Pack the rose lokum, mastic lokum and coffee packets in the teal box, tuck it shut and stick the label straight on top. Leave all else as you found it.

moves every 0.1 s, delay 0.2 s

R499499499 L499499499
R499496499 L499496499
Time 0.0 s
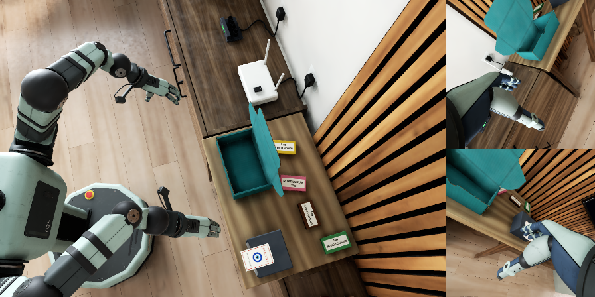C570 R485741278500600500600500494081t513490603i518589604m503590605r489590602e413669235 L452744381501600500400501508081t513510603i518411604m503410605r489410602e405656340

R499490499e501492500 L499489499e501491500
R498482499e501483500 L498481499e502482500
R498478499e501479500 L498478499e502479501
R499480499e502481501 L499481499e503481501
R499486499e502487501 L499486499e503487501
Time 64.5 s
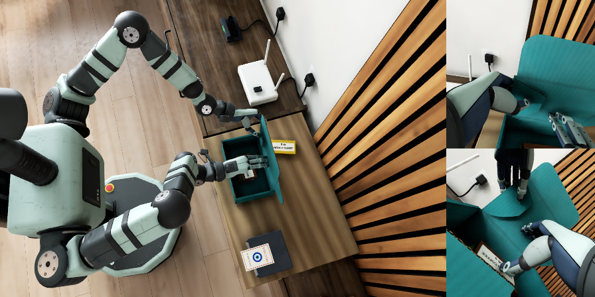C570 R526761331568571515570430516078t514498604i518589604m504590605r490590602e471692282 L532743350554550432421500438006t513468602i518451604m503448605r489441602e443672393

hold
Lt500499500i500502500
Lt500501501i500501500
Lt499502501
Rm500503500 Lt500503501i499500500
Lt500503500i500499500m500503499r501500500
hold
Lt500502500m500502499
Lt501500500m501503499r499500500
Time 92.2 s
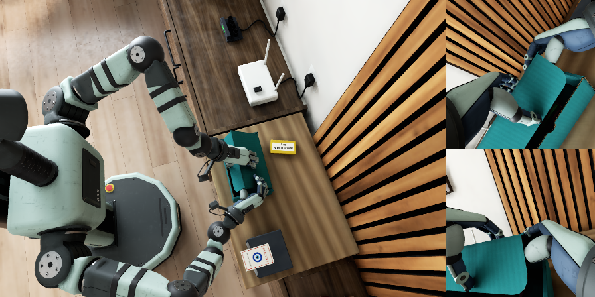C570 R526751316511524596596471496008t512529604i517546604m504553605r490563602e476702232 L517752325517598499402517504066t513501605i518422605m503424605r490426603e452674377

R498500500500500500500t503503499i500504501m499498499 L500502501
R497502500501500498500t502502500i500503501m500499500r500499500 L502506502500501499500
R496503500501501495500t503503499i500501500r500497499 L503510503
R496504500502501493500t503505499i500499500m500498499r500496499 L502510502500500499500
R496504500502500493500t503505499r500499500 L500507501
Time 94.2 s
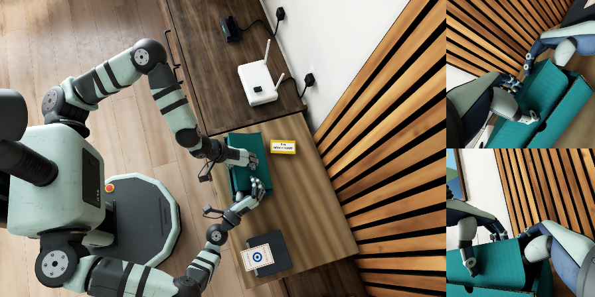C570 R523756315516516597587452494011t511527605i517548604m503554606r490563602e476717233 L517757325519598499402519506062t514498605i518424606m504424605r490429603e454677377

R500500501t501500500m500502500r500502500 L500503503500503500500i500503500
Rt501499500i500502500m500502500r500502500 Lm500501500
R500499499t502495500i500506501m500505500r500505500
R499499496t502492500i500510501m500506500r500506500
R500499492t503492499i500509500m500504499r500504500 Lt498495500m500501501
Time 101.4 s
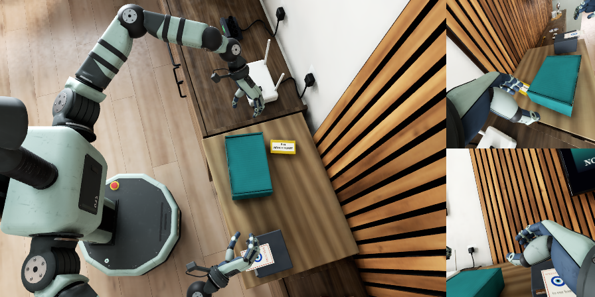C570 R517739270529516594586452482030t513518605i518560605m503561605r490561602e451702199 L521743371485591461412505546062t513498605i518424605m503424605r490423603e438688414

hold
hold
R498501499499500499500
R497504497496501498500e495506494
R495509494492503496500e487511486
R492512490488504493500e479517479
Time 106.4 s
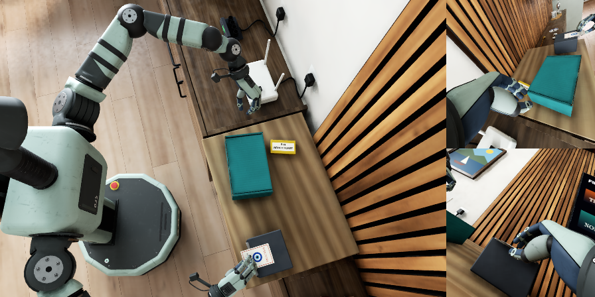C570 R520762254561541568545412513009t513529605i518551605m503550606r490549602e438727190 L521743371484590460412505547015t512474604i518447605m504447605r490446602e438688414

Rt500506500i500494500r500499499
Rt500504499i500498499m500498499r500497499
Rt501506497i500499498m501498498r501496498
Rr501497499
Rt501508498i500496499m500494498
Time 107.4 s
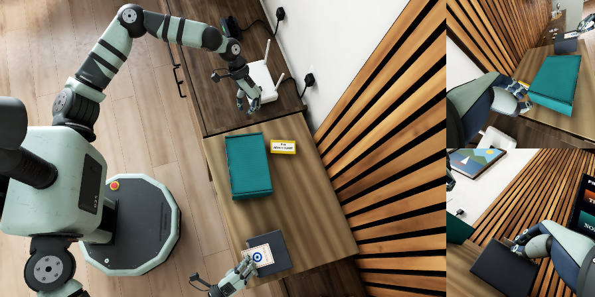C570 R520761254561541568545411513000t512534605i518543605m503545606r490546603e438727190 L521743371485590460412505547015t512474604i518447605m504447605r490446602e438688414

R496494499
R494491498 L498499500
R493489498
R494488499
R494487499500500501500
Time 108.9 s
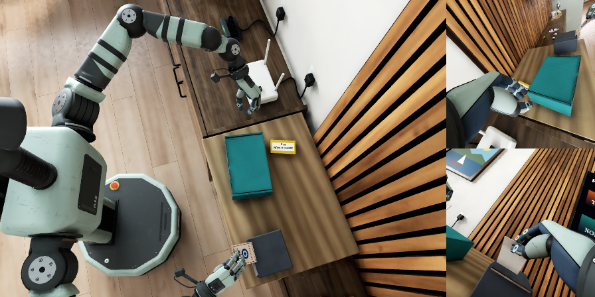C570 R512746260558547566552416514000t512534605i518544605m503543606r490543602e429716182 L521743371485591460412505547015t512474604i518447605m504447605r490446602e438688414

R505496548499503502500
R505497548499503502500
R505497547500503502500
R506498545500503502500e529510533
R505499544500502502500
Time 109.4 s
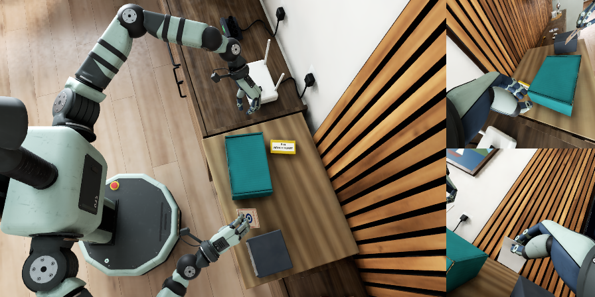C570 R515745286559550563557418512000t512534605i518544605m503543606r490543602e447719195 L521743371485590460412505547015t512474604i518447605m504447605r490446602e438688414

R505499543499502502500
R505499543499503502500
R505499543500503502500
R504500543500502502500e517509540
R504500541500502501500
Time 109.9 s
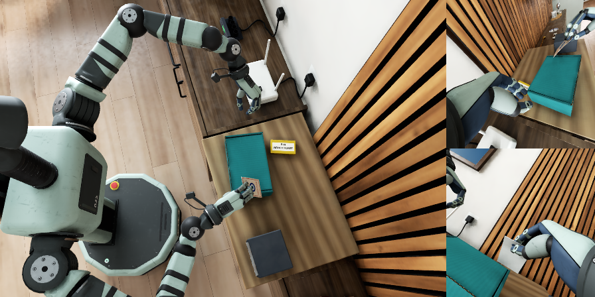C570 R519745310560553560561421510000t512534605i518544605m503543606r490543602e461723214 L521743371484590460412505547015t512474604i518447605m504447605r490446602e438687414

R504500537500502501500
R502499527500502501500
R500499516
R500499506
R500499501500500500500
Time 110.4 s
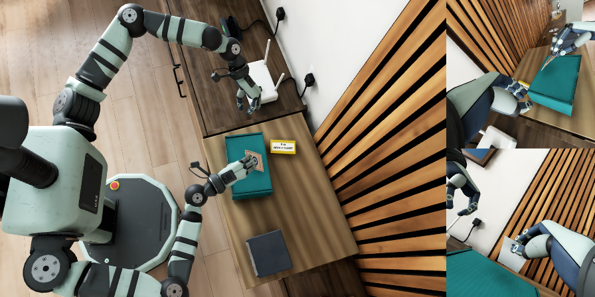C570 R522745331561555557563423507000t512534605i518544605m503543606r490543602e468726233 L521743371484590460412505547015t512474604i518447605m504447605r490446602e437688414

Rt502507498m501496498
hold
R498499499500500500500
hold
R499500498 L500500496501501499500
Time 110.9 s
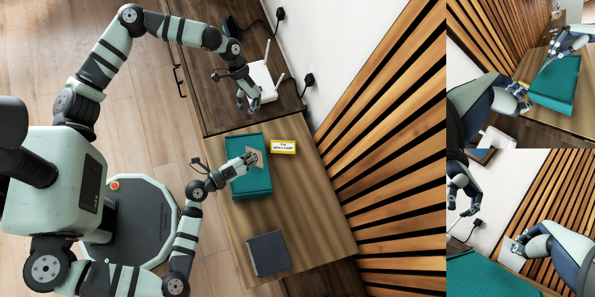C570 R522745332561555557564423507000t513534605i518544605m503543606r490543602e468726235 L521743371485590460412505547015t512474604i518447605m504447605r490446602e437688414

R499502498500498500500 L501502490502503498500
R498507497500497500500 L503505480505505496500
R496512497 L505508469508508494500
R494515497500499500500 L506511462509511493500
R492516498e497513502 L507512459509512492500
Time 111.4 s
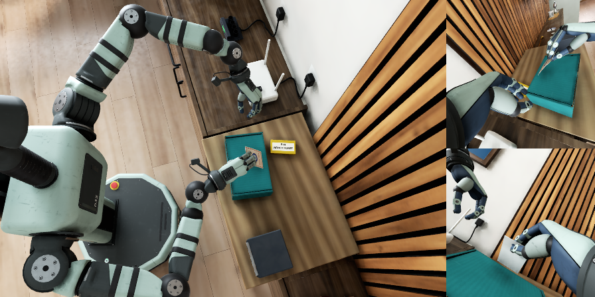C570 R522747332559556558564423509000t513534605i518544605m503543606r490543602e468726234 L522745367486592464414506550015t512474604i518447605m504447605r490446602e439687412

R492517498 L507512459510512491500
R492516499 L506512459510511491500
R494512499 L506512460510511492500
R495508499 L507512460510512492500e523502471
R497505499 L506513466508510493500e519504475
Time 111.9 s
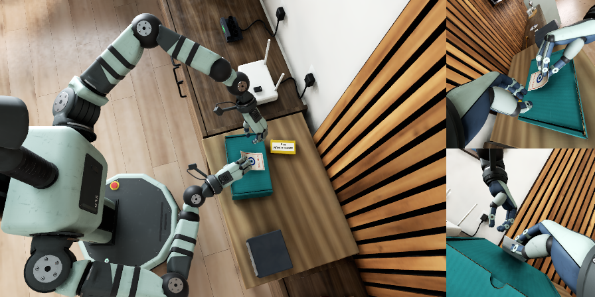C570 R519755332559556559564423509000t513534605i518544605m503543606r490543602e467732235 L526752347494598483427507568015t512474604i518447605m504447605r490446602e450684401

R498502499 L503515477505506495500
L501515487503503497500
Rt500508498 L500513495
L499510498
L498508500500500500500
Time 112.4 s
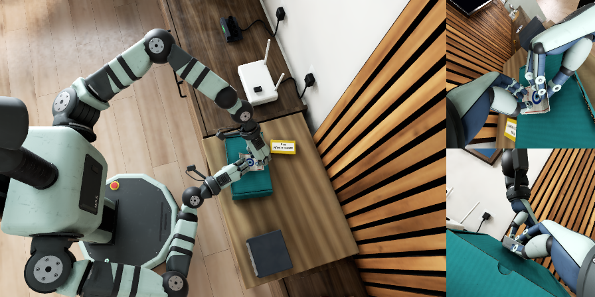C570 R518758331559556559564423509000t513534605i518544605m503543606r490543602e466733236 L529760332503600496439505579015t512474604i518447605m504447605r490446602e458685390

L498509500
hold
hold
hold
Rt501505498i500498499m500499499
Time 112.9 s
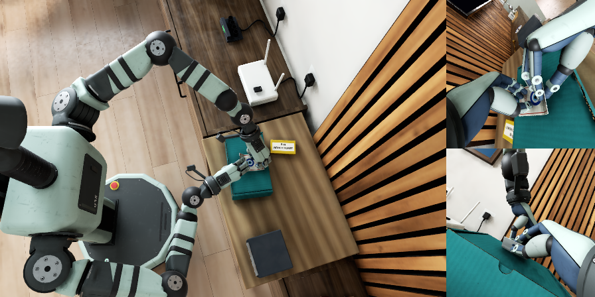C570 R518758331559556559564424509000t512533605i518544605m503542606r490543602e466733236 L529761332504600496440506580016t512475604i518447605m504447605r490446602e459686390

Rt501500500i500501500m500499500 Lt501499501
Rt500499500m500501500r500501500
hold
Rt501501500i500502500m500502500r500502500
Rt501501499m500502500r500502500
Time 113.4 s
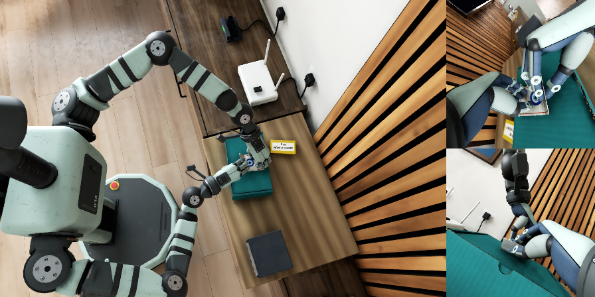C570 R518758332559556559564423509000t511531606i518544605m503542606r490543602e466733236 L529761332504600496440505580015t513475605i518447605m504447605r490446602e459686390

Rt502497499i500505500m500506500r500505500
Rt502495498i500508500m500508500r500508500
Rt502493498i500510500m500510500r500511500
Rt502493498i500508500m500508500
Rt502495498i500504500
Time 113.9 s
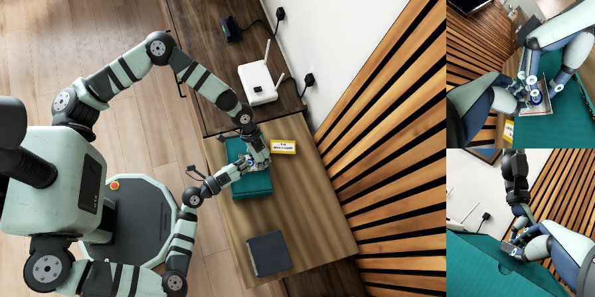C570 R518758331559556559564423509011t511525605i518549605m503548605r490549602e466733236 L529761332504600496440505580015t513474605i518447605m504447605r490446602e459686390

Rt502498498
R497498498
R496498498t503501500
R494497498t503502501 Lt500500499
R493497498t503503501 Lt499500499
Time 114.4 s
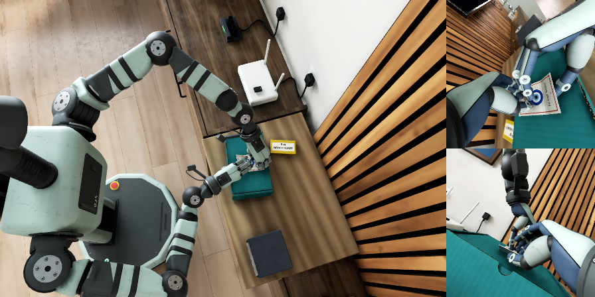C570 R518758332559556559563423509025t512518603i518557605m503556605r490557602e466733236 L529761332503600496440505580015t513474605i518447605m504447605r490446602e459686390

R493497499
R492497499t503503500 Lt499499500
R491497499t503503500 Lt499500500i500501500
R490497499 Lt499495499i500503499m500501500
R493499498t500501500 Lt500491498i500506498m500502499
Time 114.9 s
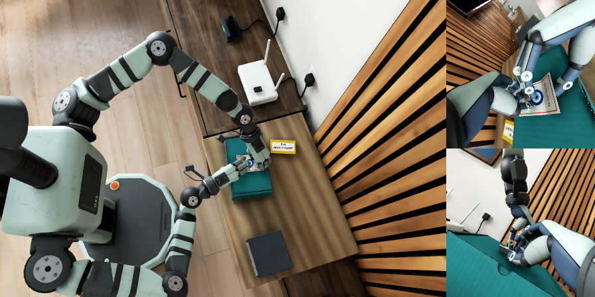C570 R516757331559556558563423509024t512520604i518557605m503556605r490557602e466733236 L529761331503600496440505580016t514475604i518447605m504448605r490446602e459686390

R494500499 Lt500490497i500506498m500503499
R493498497t498500500 Li500503499
R492492493501498501500 Lt500496499
R493485485503495501500 Lt500501501i500498501m500499501
R497480474505491502500e493480458 Lt500503502i500497502m500498502
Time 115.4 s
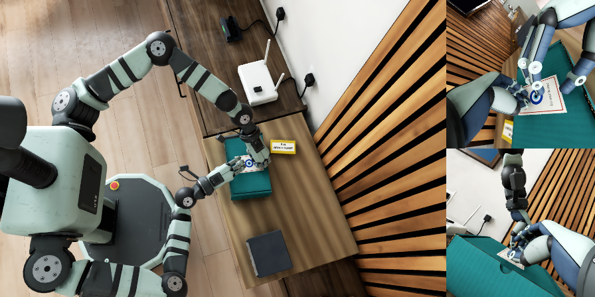C570 R512756331559556559564424509021t513522604i518557605m503556605r490557602e466733235 L529762332503600496440506580002t513467602i518453603m504451603r490446602e459687390

R501478464506488504500e488472448 L498502501t500505502i500496502m500497502
R504480458506487505500e482470446 L498499501i500495501
R504484462505489504500 L497493501t499505502
R503489473504492503500 L494486500
R501493485503495502500 L486485499t500505501i500497501m500498500
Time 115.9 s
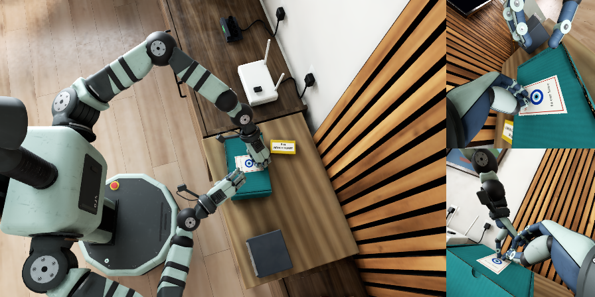C570 R511746316545553572565426513021t512522604i518557605m503556605r490557602e462721214 L529762332503600496440505580005t513468603i517451604m504450604r490446602e459686390

L477491498i500498501
R499499499 L474499498
L478505498t500501500
L485510498
L492511499
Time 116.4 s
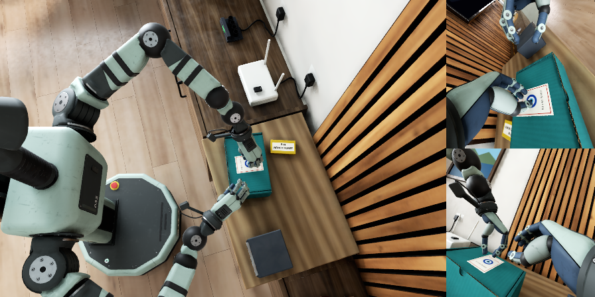C570 R512743309538551578567427515021t512522604i518557605m503556605r490557602e457717206 L521757331503600496439505579015t513474604i518447605m504447605r490446602e454682394

L497510499
L499507500
L499504500
hold
L502504500
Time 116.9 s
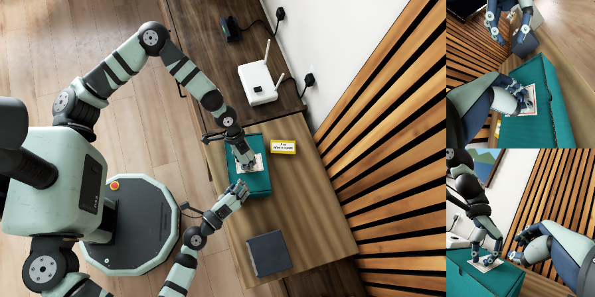C570 R512743309538551578566427515021t512522604i518557605m503556605r490557602e457717206 L517762330503600496439505579015t513474604i517447605m504447605r490446602e454683395

L506503501t500501501
L512503502
L517503503t497499500
L519504504t496499500
L519504504
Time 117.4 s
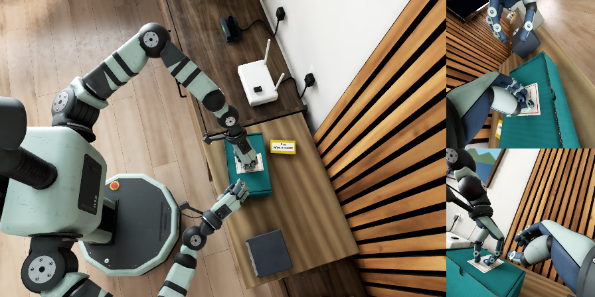C570 R511743309538551578566427515021t512522604i518557605m503556605r490557602e457717206 L520762330503600496439505579016t515476605i517447605m504447605r490446602e455684394

L517504504t495499500
L514504503t494499500
L510504502
Lt494500499
hold
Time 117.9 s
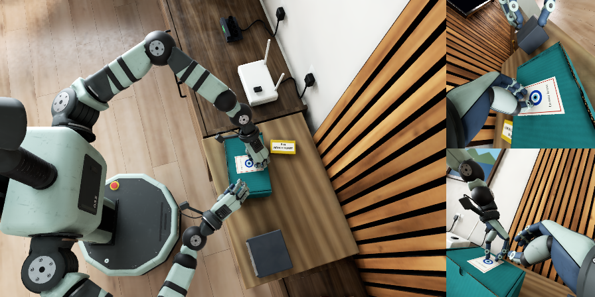C570 R512743309538551578566427515021t512522604i518557605m503556605r490557602e457717206 L529761332503600496439505579015t515474605i517447605m504447605r490446602e459686389

L500504502t494500499
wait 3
R500500500 Lt496501501
Lt496502501
hold
R500500501 Lt497502500
Lt497503500
Rt500497500i500502500m500502500r499502500 L500503502t497504500i500499500m500499500r500499500
Rt500494500i500506500m500506500r499506500 L500499502t497509501i500495500m500495501r500495500e501504502
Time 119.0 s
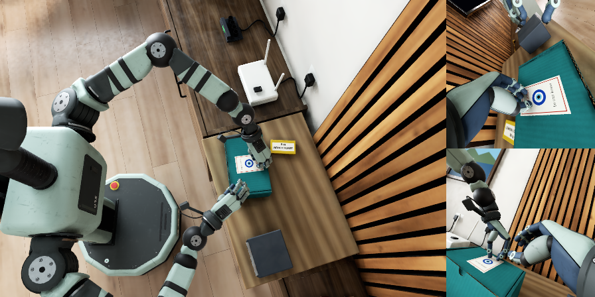C570 R512743309538551578566427515021t512522604i518557605m503556605r490557602e457717206 L530761332503600496439505579014t512473604i517447605m504447605r490446602e459686389

Rt500491500i500509500m500509500r500509500 L499492502t497514500i500492500m500492500r500492500
Rt500490500i500510500m500510500r500510500 L497481504t499517500i500490500m500490500r500490500
Rt500491500i500508500m500509500r500508500 L494471508t502510500i500490500m500489500r500490500
L488469520t503504500i500493500m500493500
L482473533
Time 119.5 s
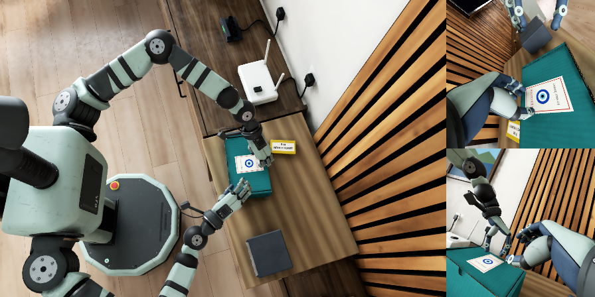C570 R512743309538551578567427515042t512512604i518567605m503567606r489568602e457717206 L530756333503600496439505579039t510488605i518437605m504437605r490437603e458685390

L478478541
L477481543
L478483541
L480484537
R499500499 L485488527
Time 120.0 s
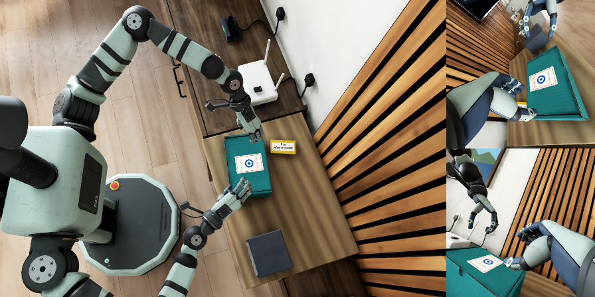C570 R512743309538551578566427515050t512508604i518570605m503571605r489571602e457717206 L520744352504600496439505579046t512490605i518432605m504432605r490432602e445678403

L490492516
L495497507
hold
hold
hold
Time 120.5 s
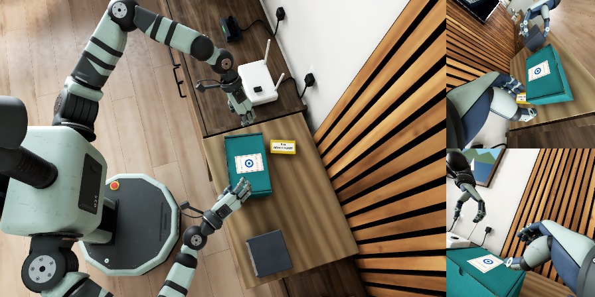C570 R512743309538551578567427515050t512508604i518570605m503571605r489571602e457717206 L515739363503600496439505579046t512490605i518432605m504432605r490432602e435676410

hold
hold
L499498499
R498499499
hold
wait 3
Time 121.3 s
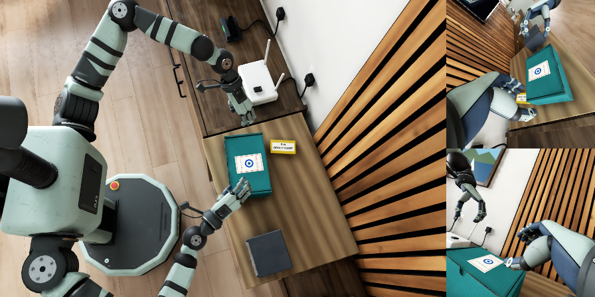C570 R512743309538551578567427515050t512508604i518570605m503571605r489571602e457717206 L515739363503600496439505579046t512490605i518432605m504432605r490432602e436676410

hold
hold
hold
hold
hold
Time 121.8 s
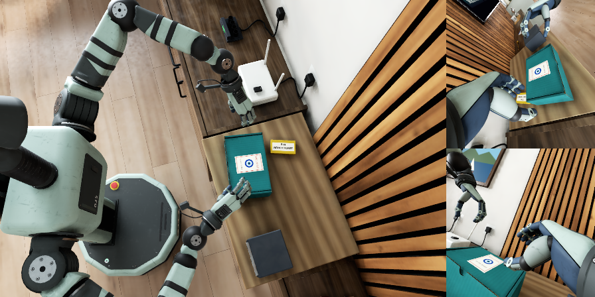C570 R512743309538551578567427515050t512508604i518570605m503571605r489571602e457717206 L515739363503600496439505579046t512490605i518432605m504432605r490432602e436676410

hold
hold
hold
hold
hold
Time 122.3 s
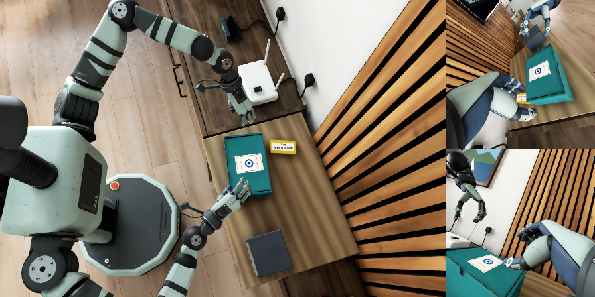C570 R512743309538551578567427515050t512508604i518570605m503571605r489571602e457717206 L515739363503600496439505579046t512490605i518432605m504432605r490432602e436676410

done
